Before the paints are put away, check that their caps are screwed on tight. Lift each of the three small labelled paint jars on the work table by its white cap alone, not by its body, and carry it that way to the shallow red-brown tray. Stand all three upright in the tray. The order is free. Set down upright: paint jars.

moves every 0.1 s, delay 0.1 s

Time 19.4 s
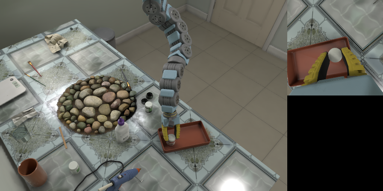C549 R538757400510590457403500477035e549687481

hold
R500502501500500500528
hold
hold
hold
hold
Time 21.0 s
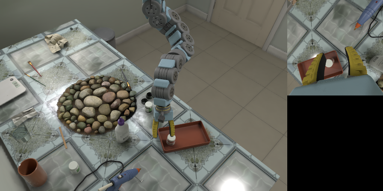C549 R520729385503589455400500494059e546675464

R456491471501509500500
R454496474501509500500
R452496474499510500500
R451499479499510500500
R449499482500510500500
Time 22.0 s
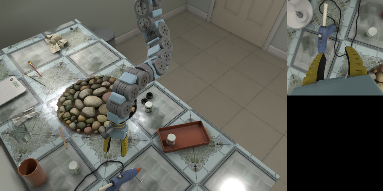C549 R468726365487590458404500529059e513674438

R448502501500509500500
R448505503500508500500
R447506504499509500500
R450512507500508500500
R454517508500507500500
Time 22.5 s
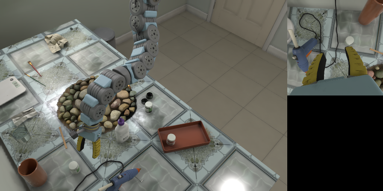C549 R439729366481590461411500545059e491674435

R461523508499507500500
R474527507499505500500
R487524504500503500500
R496518502500502501500
R500509500
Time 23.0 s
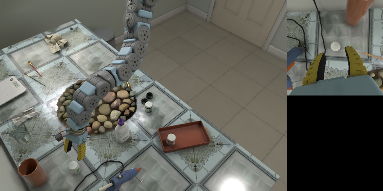C549 R422741370477590464416500554059e475677437

R502503500499500500500
hold
hold
hold
hold
R498510496
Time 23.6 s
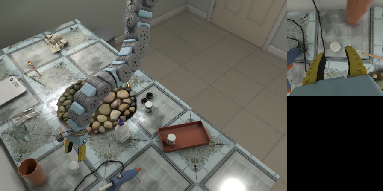C549 R423743370476590463416500554059e475678438

R495520492
R493522490
R494523491
R495521492
R495516493
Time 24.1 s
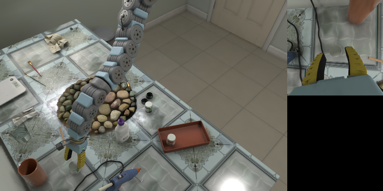C549 R420754365476590463416500554059e466677435

R498513496
R497508497
R499504499
R499500499
hold
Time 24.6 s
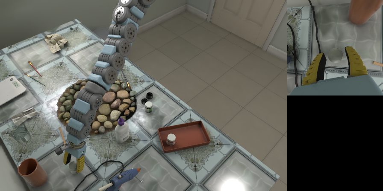C549 R419759363476590463416500554059e459674432

hold
R500500500500500500460
R500500500500500500460
R500500500500500500460
R500500500500500500460
R500501500500500500490
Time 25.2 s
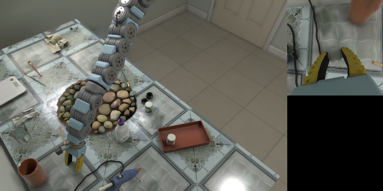C549 R419759363476590463416500554037e459674432

R500501500500500500490
R500501500501500500490
R500501500501500500490
hold
R501501501
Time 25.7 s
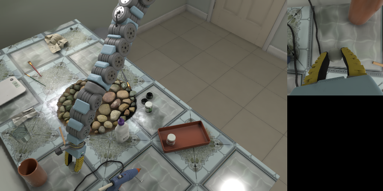C549 R419758363476590463416500554036e459674431

hold
hold
hold
R501488500500499500500e503497504
R502475500
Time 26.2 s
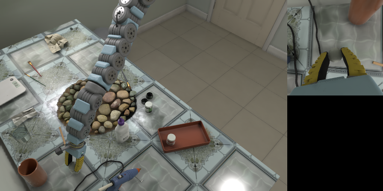C549 R419758363476590463416500554036e459674432

R503466500500498500500
R507464501500496500500
R508462503500496500500
R514462504500495500500
R519462505501494500500
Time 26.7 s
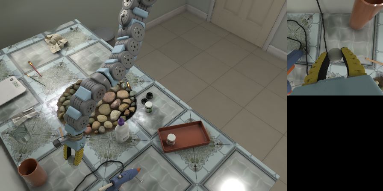C549 R422741364479590461413501550036e470673434

R528465507501493500500
R534468509501492500500
R543475512501492500500
R546481513501491500500
R551490515501490500500e547496508
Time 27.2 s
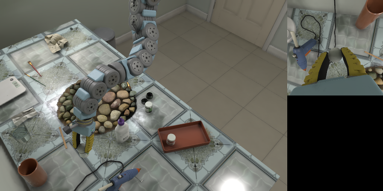C549 R438722369484589458407500538036e490669435

R552494514501490500500
R553499515501490500500
R553500515501490500500
R553501515501490500500
R553500515500489500500
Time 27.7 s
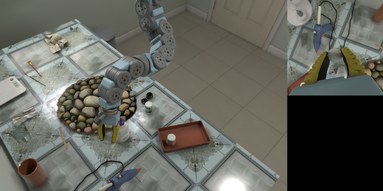C549 R466718377492590457402500520036e515668441

R553500515500489500500
R552500515501489500500e536497521
R554501515501489500500
R554501516500489500500
R553501516500489500500
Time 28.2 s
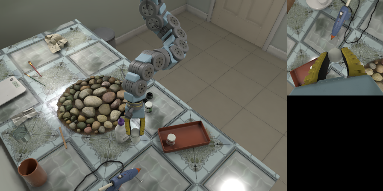C549 R495718385500590456400500500036e535668453

R552500515500489500500
R552500515500489500500e527495524
R553501515501489500500
R552501515501490500500
R551500515500490500500e518502526
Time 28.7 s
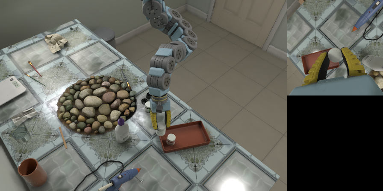C549 R525718393509590457402500479036e551667467

R552501515500490499500
R551503515500490499500
R551506515500491499500e509509524
R550510515500492500500
R547518514499492500500
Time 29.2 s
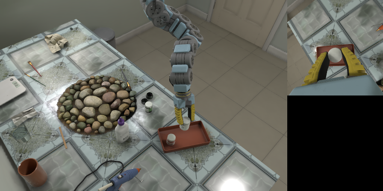C549 R553720401517590460408500462036e560668481

R544526513500492499500
R533531510500493499500
R523534506500494499500
R511530504499495499500
R504522503
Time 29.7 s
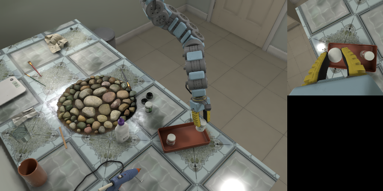C549 R574735407522590463414500450036e564674488

R500512500500499499500
R500504499
hold
hold
hold
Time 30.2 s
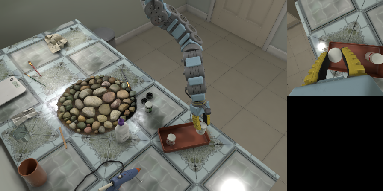C549 R576741407524590463415501447036e562677488

hold
R500511498
R501522496
R501525496
R501523497
R501520497
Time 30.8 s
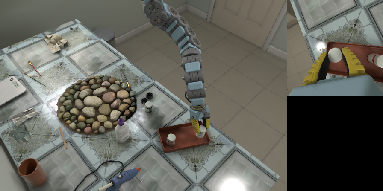C549 R576749406523590463415501447036e561681486

R500516497
R501512498
R500508499
R499504499
hold
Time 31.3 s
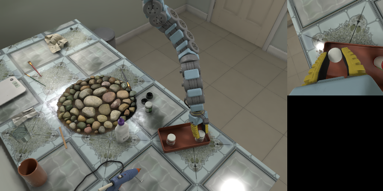C549 R576757405524590463415501447036e559686484

hold
R500501500500500501528
hold
R500501500
hold
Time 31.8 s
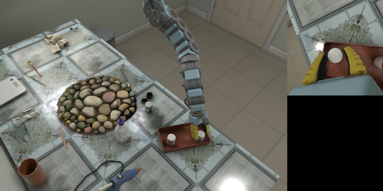C549 R576758405523590463415500447059e559686484

hold
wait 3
R500489500
R500477500
R500466499
R501460500
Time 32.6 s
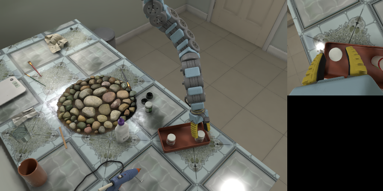C549 R576751405523590463415500447060e561681486

R500461499
R501467500
R500476500
R501485500e505490499
R500492499
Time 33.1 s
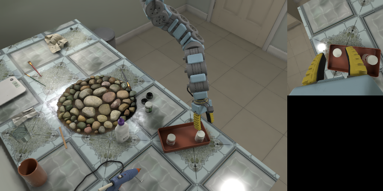C549 R576734405523590463415500447060e564674486

hold
hold
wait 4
R500499499
hold
hold
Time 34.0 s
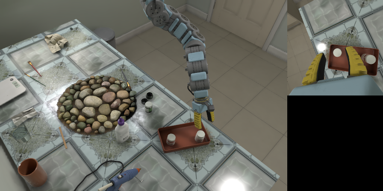C549 R576732404523590463415500447060e564673486

hold
B500497500
B501487500
B502473500
B503459500
B504449500
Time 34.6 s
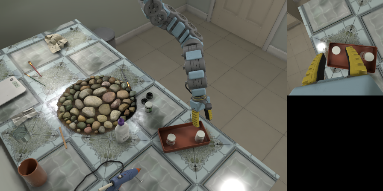C549 R572732408523590463415500447060e561673490

B504443501
B504441501
B504443500
B503449500
B503457500
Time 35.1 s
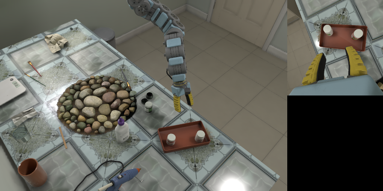C549 R550732434523590463415500447060e537673517

B502469500
B501483500
hold
hold
hold
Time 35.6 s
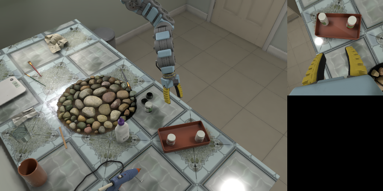C549 R542732443523590463415500447060e531673524

hold
hold
R489502506
R476505512500501500500
R465509519501504501500
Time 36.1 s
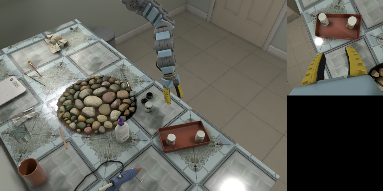C549 R541732443523590463415500447060e530673525

R459511522502507501500
R454512524503510502500
R455512523503511502500
R459512522503510502500
R466511518502508501500e492501510
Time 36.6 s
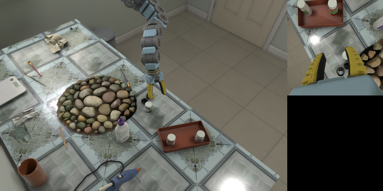C549 R519737455517592463409500459060e522676535

R477511512502506501500
R486510508
R494505502500502501500
hold
R500500500
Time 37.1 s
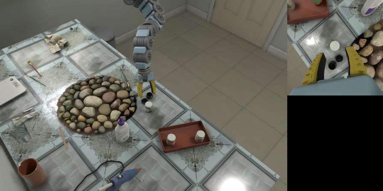C549 R507743462512593464405500468060e519677538

hold
hold
hold
R501500500
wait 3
R502510496
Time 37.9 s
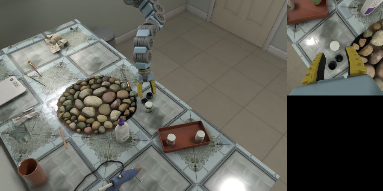C549 R507743462512593464405500468060e520677538

R503520492
R504524491
R503523490500500500500
R503520492
R502516493
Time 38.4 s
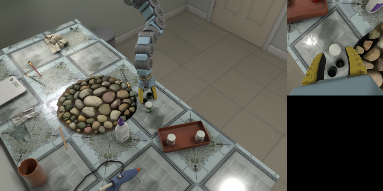C549 R509753458512593465405500468060e519682534

R502513496
R501508496
R500504498
hold
hold
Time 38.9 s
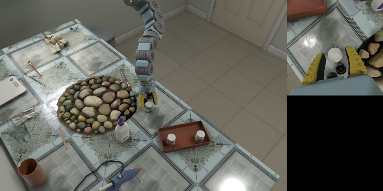C549 R510759455512593464405500468060e519686532

R500500500500500500460
R500500500500500500460
R500500500500500500460
R501500500500500500461
hold
